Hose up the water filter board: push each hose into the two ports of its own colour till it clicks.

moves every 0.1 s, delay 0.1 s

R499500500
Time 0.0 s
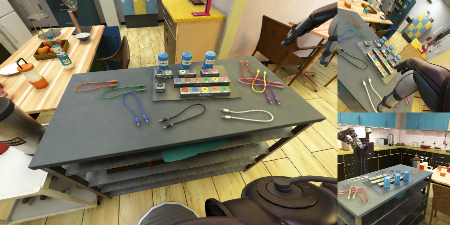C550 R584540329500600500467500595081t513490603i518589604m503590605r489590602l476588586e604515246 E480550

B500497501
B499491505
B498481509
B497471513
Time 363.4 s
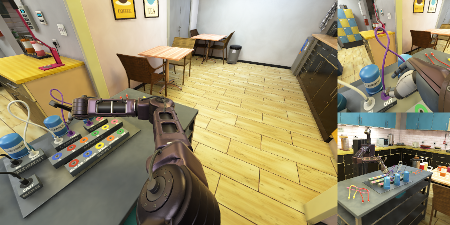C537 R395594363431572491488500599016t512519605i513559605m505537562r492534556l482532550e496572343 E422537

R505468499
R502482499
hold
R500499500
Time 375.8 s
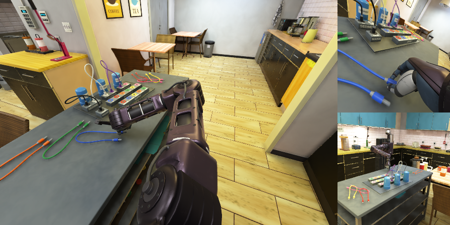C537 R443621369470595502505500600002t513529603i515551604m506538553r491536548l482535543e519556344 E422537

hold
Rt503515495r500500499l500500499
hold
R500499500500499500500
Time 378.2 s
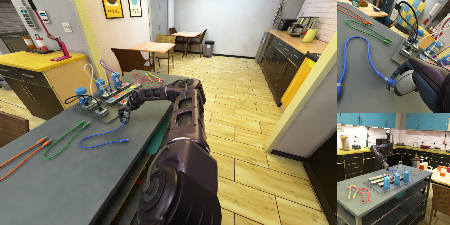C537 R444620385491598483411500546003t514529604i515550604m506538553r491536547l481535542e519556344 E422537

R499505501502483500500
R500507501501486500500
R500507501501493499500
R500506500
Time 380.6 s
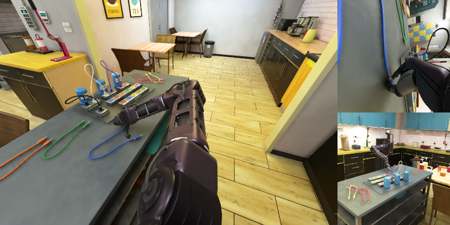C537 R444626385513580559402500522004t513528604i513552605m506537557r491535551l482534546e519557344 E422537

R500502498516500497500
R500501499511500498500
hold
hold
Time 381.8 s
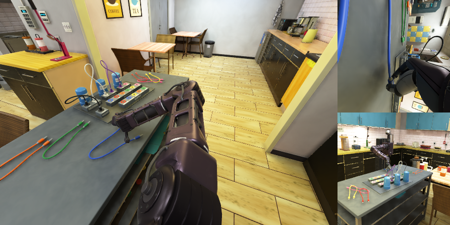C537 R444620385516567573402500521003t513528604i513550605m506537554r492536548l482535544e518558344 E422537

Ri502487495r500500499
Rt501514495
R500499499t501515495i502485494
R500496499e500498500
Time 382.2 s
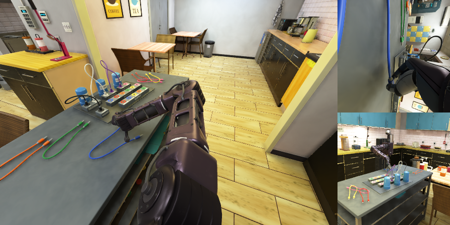C537 R444620385516567573402500521003t513529604i513550605m506538553r492536547l482535543e518557344 E422537

R500491499i503485494e501493500
R500485499t501516494i503484494e500487500
R500480499t501517494e501483500
R500477499i503483493e501482500
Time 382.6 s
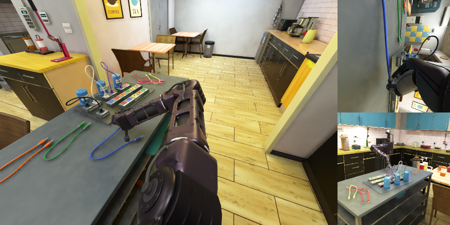C537 R444619385516567573402500521003t513529604i514550605m506538552r492536547l482535543e519557344 E422537

R500480499t502517493e501483500
R500483499e500484500
R499484499t503517493i501482492e499485500
R499483499e499484500
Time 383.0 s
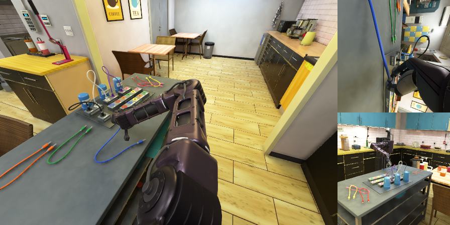C537 R444618385516567573402500521002t512530604i517550605m506538552r492536547l482535543e519557344 E422537

R500482499i499481491e500483500
R500484499t506516494i495481491e500484500
R500485499e499485500
R500484499t508519492i503482492e500484500
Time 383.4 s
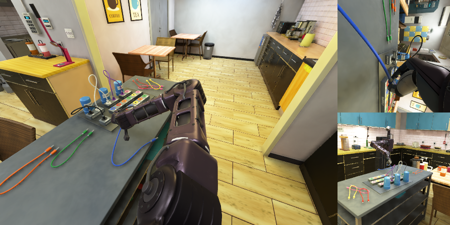C537 R444618385516567573402500521002t512529604i513549604m506538552r492536547l482535543e519557344 E422537

R500483499e500484500
R500484499e500485500
R499485499t503520492i498481491e499486500
R499485499t504520492i496480490e499485501
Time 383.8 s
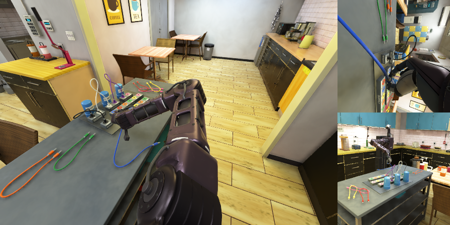C537 R444618385516567573402500521001t513530604i521549605m506538552r492536547l482535543e519557344 E422537

R500482499t506520492e500483500
R500482499i502481491e500483500
R500483499t505522491e500484500
R500483499e500484500
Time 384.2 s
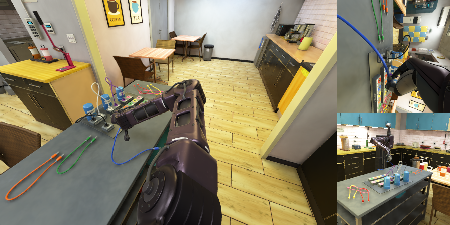C537 R444618385516567573402500521002t516529604i514549604m506538552r492536547l482535543e519557344 E422537

R500484499e500484500
R499484499t500522490i504481491e499484500
R499482499i504480491e499483500
R500482498t499523490e500483500
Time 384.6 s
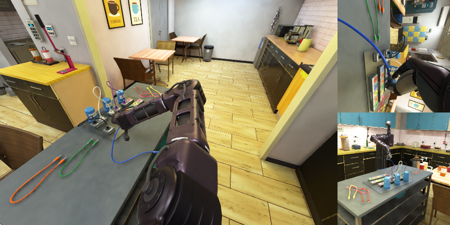C537 R444618385516567573402500521002t518529604i513549604m506538552r492536547l482535543e519557344 E422537

R500487498i504479490e499485500
R500493499e498490500
Rt500524489i505478489
Ri504477489
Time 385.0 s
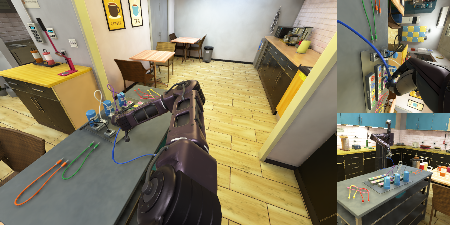C537 R444620385516567573402500521002t517529604i513549605m506538552r492536547l482535543e519557344 E422537

Rt500525488i505477488
hold
Rt500525488
R498491497t499523489i504478489
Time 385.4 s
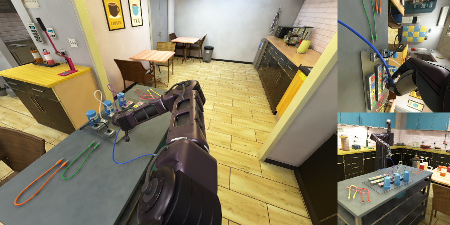C537 R444620385516567573402500521002t516529604i513549604m506538552r492536547l482535543e519557344 E422537

R496480494500499501500t499522490i504479490
R496468490497497504500
R497459487494495508500t501521491i503480490
R496452485494497510500i503480491
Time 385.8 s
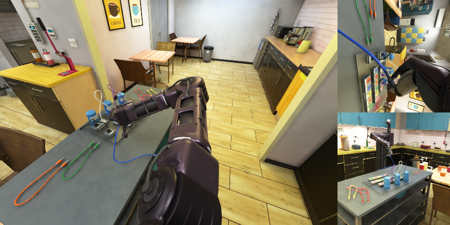C537 R442610382511569571402497519002t512529604i514549605m506538552r492536547l482535543e521554343 E422537

R496451483495502510500t504520492
R492462480494505508500
R486479476492507506500
R485492478488506505500
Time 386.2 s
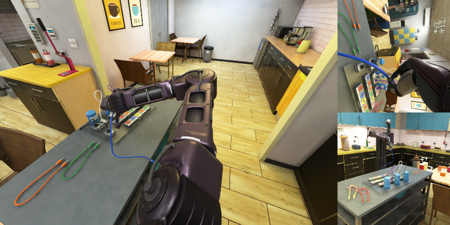C537 R439593375503576565404485522002t511529604i514549605m506538552r492536547l482535543e526547341 E422537

R488498484485504504500
R490498488483502505500
R490498488483502505500
R490499487482502505500
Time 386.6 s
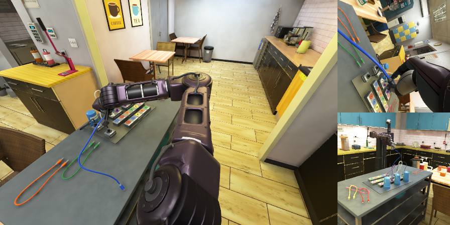C537 R434592367500590543407485532002t512529604i514549605m506538552r492536547l482535543e523550342 E422537

R489500488483503505500t506520492i503481491
R489500488483503506500
R489501487483503506500
R489501487483503505500
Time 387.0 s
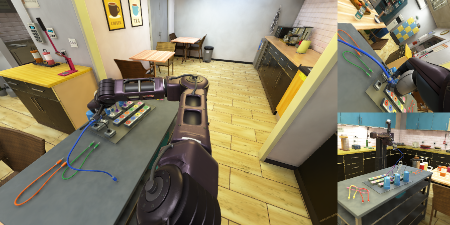C537 R430592362494597522409486539002t514529604i513549604m506538552r492536547l482535543e521552343 E422537

R488501487483504505500
R488501486483504505500
R488501486483504506500t501521492i503482492
R489501487483505506500
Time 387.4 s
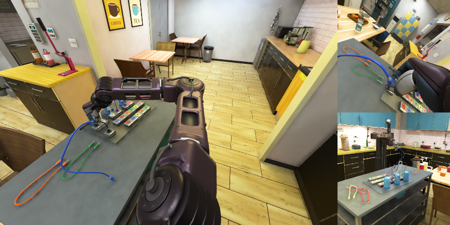C537 R424593356487599498412490547002t515528604i513549604m506538552r492536547l482535543e518554344 E422537

R490501487483506505500
R490501487484506505500t505519492i497481491
R490501487484506506500t509517493i495480490
R491501487484506506500t513516493i497479489
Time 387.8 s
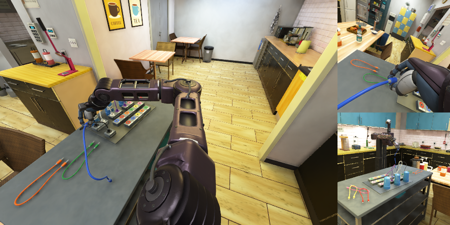C537 R420594350478594476417495556000t507533602i518549605m506538552r492536547l482535543e516556344 E422537

R492501487484506506500t514519492i502480491
R492501488485505508500t503516493i502488495
R493501488486504510500t500510496i501495498
R495500490488503510500
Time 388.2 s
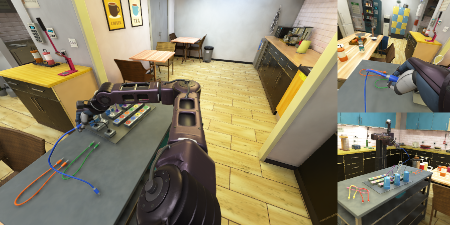C537 R416594345466584457422500563000t514535602i516542603m506538552r492536547l482535543e516557344 E422537

R496500492489502509500t501510497i500492497
R497500494493502506500
Ri501492497
Rt502511496i501491496
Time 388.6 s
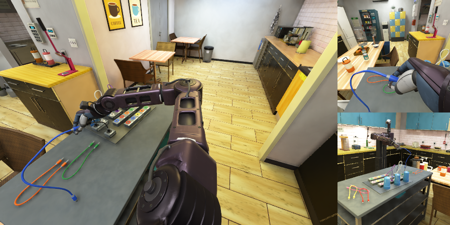C537 R414594342455573449424500566000t513535603i515543604m506538552r492536547l482535543e518556344 E422537

Rt502512495
hold
hold
Ri501490496
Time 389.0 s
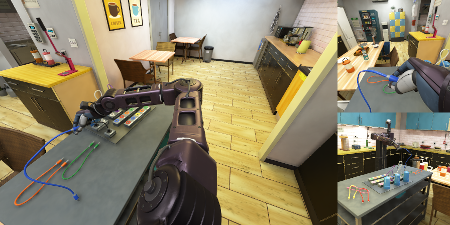C537 R414594342455573449424500566000t513535603i515543604m506538552r492536547l482535543e518556344 E422537

R500500498
R500500497
hold
hold
